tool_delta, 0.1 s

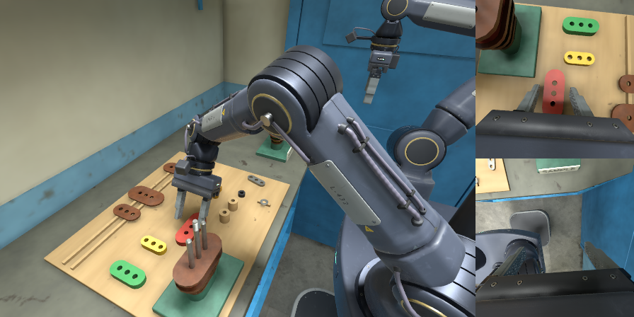R 394 246 723, 0 100 0, 42 0 91, 110. L -111 476 433, -20 89 -41, -90 0 43, 56. Base. Camera 534, 1 56 83, 100 -2 0

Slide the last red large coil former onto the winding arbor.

R500500500500500500500 L501500496500504499500 B500500500
